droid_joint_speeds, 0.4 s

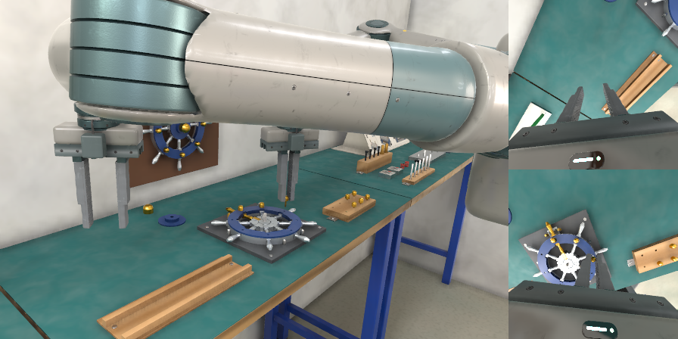R joints 103 3 -109 100 -80 71 -60, 514 88 850, 0 -1 -100, -46 -89 1, 12. L joints 107 68 -110 95 96 -85 -17, 575 514 892, 0 0 -100, -67 -74 0, 48. Torso joints 619. Base. Camera -37 809 1186, 65 -71 -29, -73 -68 4

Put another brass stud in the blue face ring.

[0.00, 0.00, 0.00, -0.01, 0.00, 0.00, 0.00, 1.00, 0.00, 0.00, 0.00, 0.00, 0.00, 0.00, 0.00, 0.62, 0.000, 0.000, 0.000, 0.000]
